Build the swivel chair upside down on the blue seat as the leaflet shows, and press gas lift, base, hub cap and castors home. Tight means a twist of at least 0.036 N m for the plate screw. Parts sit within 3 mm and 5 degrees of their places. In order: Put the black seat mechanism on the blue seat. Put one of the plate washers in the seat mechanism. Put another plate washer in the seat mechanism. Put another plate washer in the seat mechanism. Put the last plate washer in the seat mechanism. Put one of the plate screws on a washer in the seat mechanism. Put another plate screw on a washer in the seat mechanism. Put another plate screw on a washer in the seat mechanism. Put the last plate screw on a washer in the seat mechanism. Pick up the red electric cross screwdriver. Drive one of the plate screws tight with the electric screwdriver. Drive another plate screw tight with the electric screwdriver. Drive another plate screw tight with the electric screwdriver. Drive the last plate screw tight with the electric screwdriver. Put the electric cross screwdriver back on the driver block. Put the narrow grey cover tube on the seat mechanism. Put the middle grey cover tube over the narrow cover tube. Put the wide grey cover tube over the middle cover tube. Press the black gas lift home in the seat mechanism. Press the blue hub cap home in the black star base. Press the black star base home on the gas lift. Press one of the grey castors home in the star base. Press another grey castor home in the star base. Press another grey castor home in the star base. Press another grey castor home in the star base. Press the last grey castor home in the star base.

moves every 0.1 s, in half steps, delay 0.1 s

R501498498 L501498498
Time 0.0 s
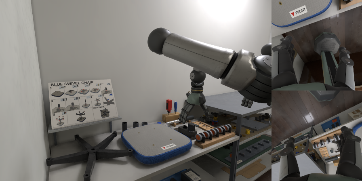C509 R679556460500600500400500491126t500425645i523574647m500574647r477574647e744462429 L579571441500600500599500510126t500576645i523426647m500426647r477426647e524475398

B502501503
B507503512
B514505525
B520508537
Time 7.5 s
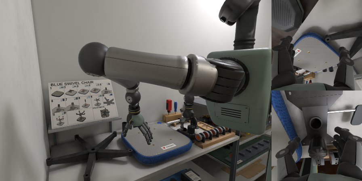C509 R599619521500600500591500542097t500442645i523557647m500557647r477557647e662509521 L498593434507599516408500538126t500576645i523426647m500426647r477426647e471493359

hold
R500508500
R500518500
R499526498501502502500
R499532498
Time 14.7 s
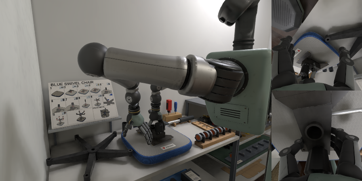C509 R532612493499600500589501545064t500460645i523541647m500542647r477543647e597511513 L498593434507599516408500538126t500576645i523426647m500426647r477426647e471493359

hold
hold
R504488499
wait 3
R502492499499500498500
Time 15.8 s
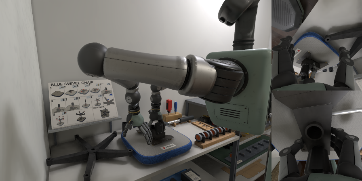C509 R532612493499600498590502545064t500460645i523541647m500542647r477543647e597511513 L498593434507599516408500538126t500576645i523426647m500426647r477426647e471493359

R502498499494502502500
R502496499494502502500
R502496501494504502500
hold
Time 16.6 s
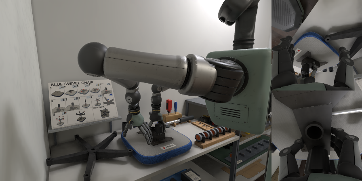C509 R532615493497600490591506541064t500460645i523541647m500542647r477543647e600514515 L498593435507599516408500538126t500576645i523426647m500426647r477426647e471493359

R503502497
R501500498
R501502498
hold
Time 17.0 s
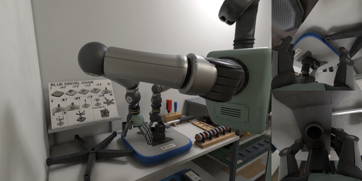C509 R532616493497600491591507541064t500461645i523541646m500542647r477543647e600514515 L498593434507598516408500538126t500576645i523426647m500426647r477426647e471493359

hold
R504498499
R504494499
R504490499
R502486499
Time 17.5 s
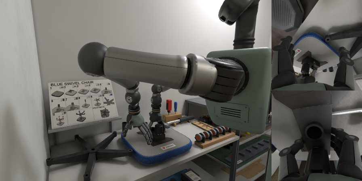C509 R532616493497600491591506541064t500460645i523541647m500542647r477543647e600514515 L498593434507599516408500538126t500576645i523426647m500426647r477426647e471493359

hold
hold
R499492498
R499498498
R501500498
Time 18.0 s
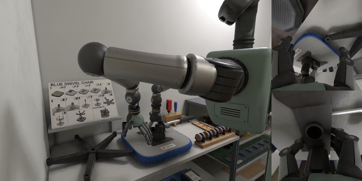C509 R532616493497600491591506541064t500460645i523541647m500542647r477543647e600514515 L498593434507599516408500538126t500576645i523426647m500426647r477426647e471493359

R502502499
hold
hold
R502498499
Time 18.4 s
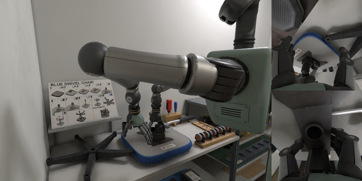C509 R532616493497600491591506541064t500461645i523541646m500542647r477543647e600514514 L498593434507598516408500538126t500576645i523426647m500426647r477426647e471493359

R504494499
R502490499
R502486499
hold
R502488499
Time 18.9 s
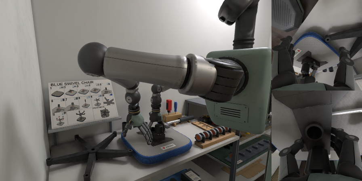C509 R532616493498600490591506541064t500460645i523541647m500542647r477543647e600514515 L498593434507599516408500538126t500576645i523426647m500426647r477426647e471493359

R502492499
R502498499
R502500499
R502502499
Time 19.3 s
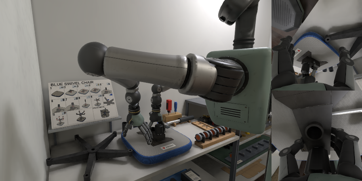C509 R532616493497600491591506541064t500460645i523541646m500542647r477543647e600514515 L498593434507598516408500538126t500576645i523426647m500426647r477426647e471493359

hold
R502502499
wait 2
R502510499t500517497i500491499m500490499r500489499
Rt500501500i500500501m500500501r500500501
Rt500499500i500501500m500501500r500501500
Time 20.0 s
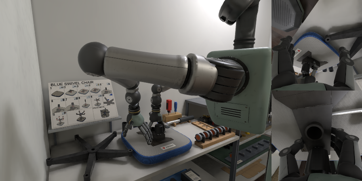C509 R532616493497600491591506541064t500460645i523541646m500543647r477544647e600514514 L498593434507598516408500538126t500576645i523426647m500426647r477426647e471493359

hold
Rt500499500i500500499m500500499r500500499
Ri500501500m500501500r500501500
Rt500495500i500505500m500505500r500504500
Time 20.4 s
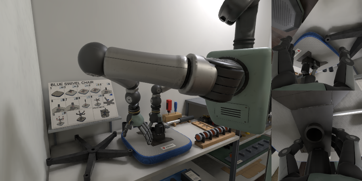C509 R532617494498600491591506541069t500458645i523543646m500545647r477546647e599515514 L498593434507599516408500538126t500576645i523426647m500426647r477426647e471493359

Rt500489500i500508500m500508500r500508500
Rt500486500i500510500m500510500r500510500
Rt500488500i500509500m500509500r500509500
Ri500505500m500505500r500505500
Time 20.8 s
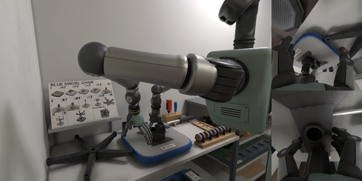C509 R532617493498600491591506541084t500450645i523550647m500552647r477553647e599515514 L498593434507598516408500538126t500576645i523426647m500426647r477426647e471493359

Rm500501500r500501500
Rr500499500
Rt500499500
R501494498r500499500
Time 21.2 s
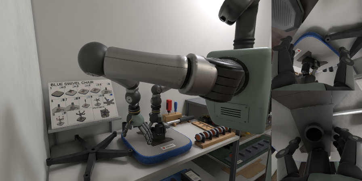C509 R532617493498600491591506541095t500443645i523555647m500556647r477557647e599515514 L498593434507598516408500538126t500576645i523426647m500426647r477426647e471493359

R501484498
R502468499
R502452499
R502436499
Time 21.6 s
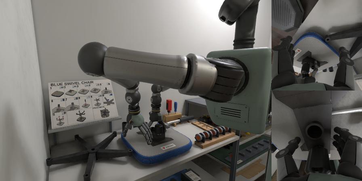C509 R532614493497600491591506541095t500443645i523555647m500556647r477556647e600513515 L498593434507598516408500538126t500576645i523426647m500426647r477426647e471493359

R502422499e505442503
R504422499e504436499
R502428499e503450497
R502446499e503464497
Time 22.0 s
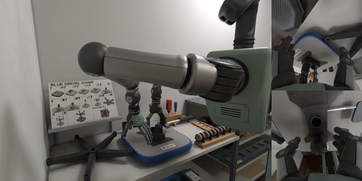C509 R532599493497600491591506541095t500443645i523555647m500556647r477556647e602502515 L498593434507598516408500538126t500576645i523426647m500426647r477426647e471493359

R500462500e499472496
R502480499e497484497
Re498496499
R502500499500502500500
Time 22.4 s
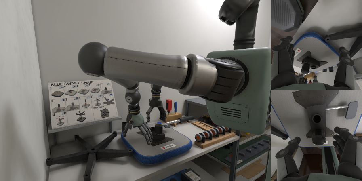C509 R532590493497600491591506541095t500443645i523555647m500556647r477556647e603495515 L498593434507598516408500538126t500576645i523426647m500426647r477426647e471493359

hold
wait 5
Rt500499500i500503500m500501500r500502500
Rt500494501i500515499m500505501r500513499
Rt500491502i500532493m500512501r500527494
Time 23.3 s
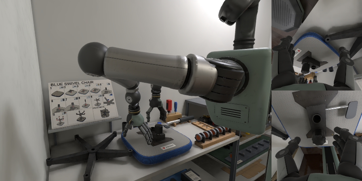C509 R532590493497600491591506540096t500443645i523556647m500556647r477556647e603496515 L498593434507598516408500538126t500576645i523426647m500426647r477426647e471493359

Rt500487501i500536488m500515500r500538486
Rt500488500i500529486m500512499r500532485
Rt500491499i500517489r500521487
Rt500494499i500509493
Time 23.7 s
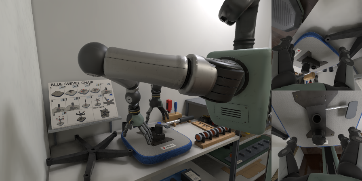C509 R532590493497600491591506540124t500430646i523593637m500572647r477593636e603496515 L498593434507598516408500538126t500576645i523426647m500426647r477426647e471493359

Rt500497499i500505496
hold
R504498499t500503500m500496500 L495496497502502499500
R504494501t500506500m500493500 L486494493505504497500
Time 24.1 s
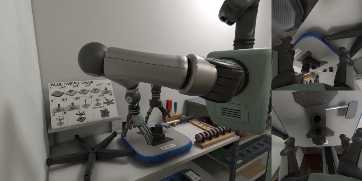C509 R532590493497600491591506540126t500425645i523602630m500574647r477602629e603496515 L498593434507598516408500538126t500576645i523426647m500426647r477426647e471493359

R516492506500504500500t500509500m500490500 L467490486509508494500
R535496514499508498500t500510499m500490499 L443484478516512490500
R559506528501516498500t500509499m500490500 L423476473523516486500
R581520541501524498500t500508499m500490500 L408474466526518483500
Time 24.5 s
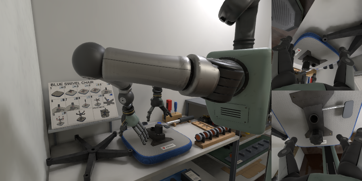C509 R536589495498600491593506537111t500434646i523602629m500563647r477602629e606495516 L490591432513597522410502544126t500576645i523426647m500426647r477426647e470495347

R598530549499528496500t500507500m500489500e590514528 L408474466527518485500e514516418
R607534553499530496500t500507500m500489500 L418476470527518487500e514510443
R610534556501530496500t500507500m500489498 L436482477522514490500
R609536554501530496500t500508500m500489493 L459488486513508495500
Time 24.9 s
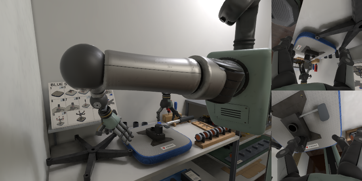C509 R556595506498600491598503518090t500442645i523602629m500550647r477602629e625498522 L471585425528588539417502556126t500576645i523426647m500426647r477426647e474499328

R609536554501530496500t500508500m500488489 L481492492507504496500
R611538554503532495500t500509499m500489486e593516498 L495496497
R609536554503532495500t500509496m500490490
R607536555501530496500t500509493m500490495
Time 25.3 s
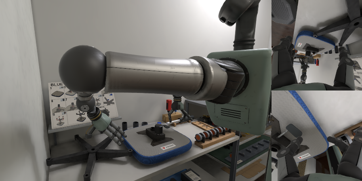C509 R580604518499600493600500494066t500450645i523602629m500534636r477602629e648503524 L465584422533583544420500560126t500576645i523426647m500426647r477426647e474500326

R607536555501530496500t500509490m500490499
R609534554503532497500t500509487m500489499
R607536555503532497500t500510490m500495500
R607536553503530495500t500509494m500495500
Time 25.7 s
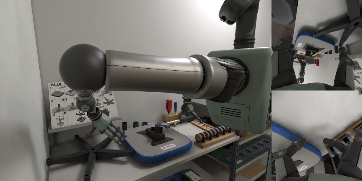C509 R603612531500600494595498470042t500463635i523602629m500522631r477602629e667508519 L465584423533584544420500560126t500576645i523426647m500426647r477426647e474499326

R607534553503530495500t500508498m500496500
R607534553503530497500t500506500m500496500
R605536553503530497500t500506500
R605536555503532497500t500506500
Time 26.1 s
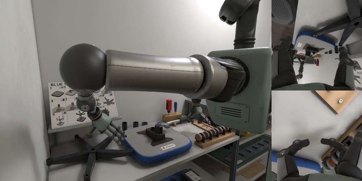C509 R627620543502600495586496449027t500473629i523602629m500517631r477602629e680511514 L465584423533584544420500560126t500576645i523426647m500426647r477426647e474499326

R602534550501530498500t500505500
R590528545501526498500t500505500
R571522535503520497500t500505500
R547514521504512499500t500501499m500498499
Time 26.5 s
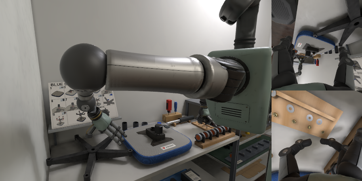C509 R649628554502600495572495431020t500478629i523602629m500516631r477602629e685513511 L465584423533584544420500560126t500576645i523426647m500426647r477426647e474499326

R525506510502508499500t500502498i500497502m500494497r500497503
Rt500502500i500500499m500501500r500501500
Rt500502499i500499500m500498499r500499501
R499498498t500501501i500502498m500503502r500501499
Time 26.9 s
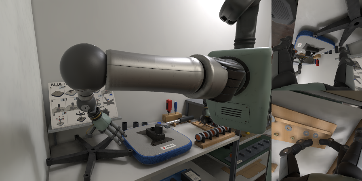C509 R656630558503600496567495426014t500481628i523600631m500513629r477602630e686514510 L465584423533584544420500560126t500576645i523426647m500426647r477426647e474499326

Ri500501500m500502501
Ri500502499r500503497
R499498498
hold
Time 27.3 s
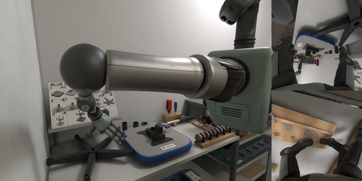C509 R656630558503600496567495426016t500482629i523603629m500516630r477600631e686514510 L465584423533584544420500560126t500576645i523426647m500426647r477426647e474499326

hold
R499504498r500504497
R500512500
R501518502r500502498
R501520502
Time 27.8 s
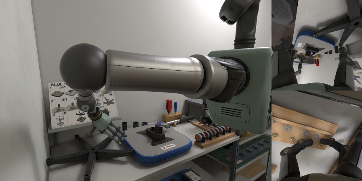C509 R655632558503600496567495426016t500482629i523603629m500516630r477603629e685514511 L465584423533584544420500560126t500576645i523426647m500426647r477426647e474499326

R500516500
R501510498
R499504498
hold
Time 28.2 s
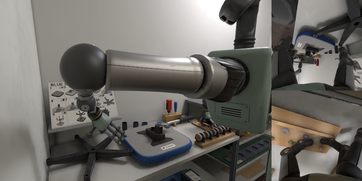C509 R655635558503600496567495426016t500482629i523603629m500516630r477603629e683516512 L465584423533584544420500560126t500576645i523426647m500426647r477426647e474499326

hold
Rt500503500m500497500
Rt500505500m500495500
hold
Rt500500499i500499501m500499499r500499501
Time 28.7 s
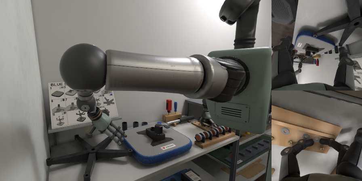C509 R655635558503600496567495426012t500484629i523603629m500514631r477603629e683516512 L465584423533584544420500560126t500576645i523426647m500426647r477426647e474499326

Rt500500499i500495504m500497498r500495504
Rt500501499i500494505m500496497r500494505
Ri500494505m500496498r500494505
Ri500494505r500494505
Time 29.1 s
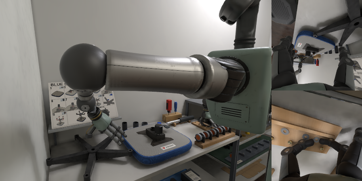C509 R655636558503600496567495426012t500484628i523599632m500514631r477599632e683516512 L465584423533584544420500560126t500576645i523426647m500426647r477426647e474499326

Ri500494504r500494504
Ri500496503r500496502
hold
R502498499i500499501m500497499r500499501
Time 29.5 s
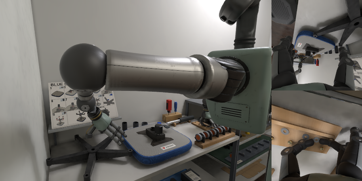C509 R655636558503600496567495426012t500484628i523592637m500514630r477592637e683516512 L465584423533584544420500560126t500576645i523426647m500426647r477426647e474499326

R502496499i500499500
R498490499500498500500r500501500
R491482496i500501499
R477470492500494500500i500502499
R457458484500486500500i500502499r500501499
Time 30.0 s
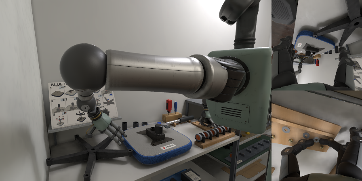C509 R655634558503600496568495427012t500484629i523591638m500513631r477593637e684515512 L465584423533584544420500560126t500576645i523426647m500426647r477426647e474499326

R434448478501478502500
R417438474501474502500i500501499r500501499
R406436471500472500500
R401438470500470500500r500501499
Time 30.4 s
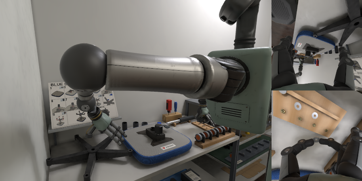C509 R641623554502600497578496438012t500484629i523593636m500513631r477593636e684513512 L465584423533584544420500560126t500576645i523426647m500426647r477426647e474499326

R396444467499468502500e457480526
R398452467499470502500
R392456466501470502500
R391466464501470502500
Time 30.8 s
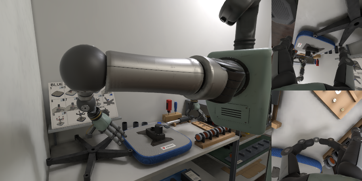C509 R619611547502600498590497458012t500484629i523594636m500513631r477594636e675509516 L465584423533584544420500560126t500576645i523426647m500426647r477426647e474500326

R389470465498470501500
R388470465498470501500
R387474463501470502500e400474520
R389478465501470502500e400464514
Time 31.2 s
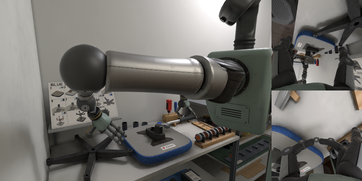C509 R594604540502600498598497480012t500484629i523594636m500513631r477594636e658506522 L465584423533584544420500560126t500576645i523426647m500426647r477426647e474500326

R389484465501470502500e394472507
R389494465501470502500
R385500464499470502500
R388506465499470502500
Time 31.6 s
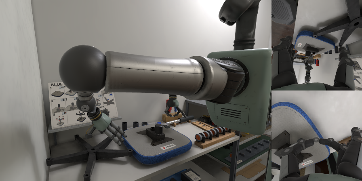C509 R569601532502600499600498503012t500484629i523594636m500513631r477594636e635501524 L465584423533584544420500560126t500576645i523426647m500426647r477426647e474500326

R388506465501470502500
R387508463502470501500
R391514464501470502500
R392522466501470502500
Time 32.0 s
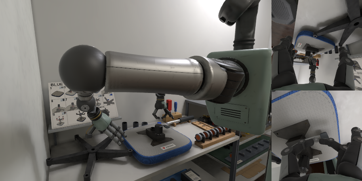C509 R543602524501600499597499526012t500484629i523594636m500513631r477594636e610502519 L465584423533584544420500560126t500576645i523426647m500426647r477426647e474500326

R394532468501470502500
R396540467501470504500
R405544469503472503500
R417540474502476501500
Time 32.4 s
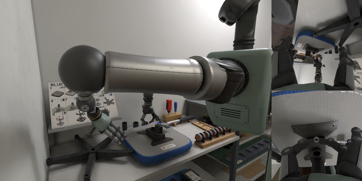C509 R519610516501600499588500547012t500484629i523594636m500513631r477594636e586508506 L465584422533584544420500560126t500576645i523426647m500426647r477426647e474500326

R433530480501480502500
R455518487501488502500
R478510493502494501500
hold
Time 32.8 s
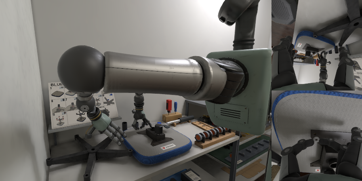C509 R503617511501600500580500560012t500484629i523594636m500513631r477594636e570516489 L465584422533584544420500560126t500576645i523426647m500426647r477426647e474500326

R504498501501500502500
hold
hold
hold
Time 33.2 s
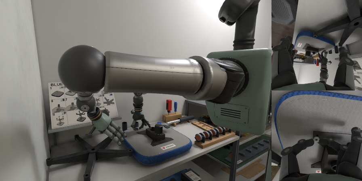C509 R502617511500600500579500561012t500484629i523594636m500513631r477594636e569517488 L465584423533584544420500560126t500576645i523426647m500426647r477426647e474500326

hold
R508496500
hold
R506498500
hold
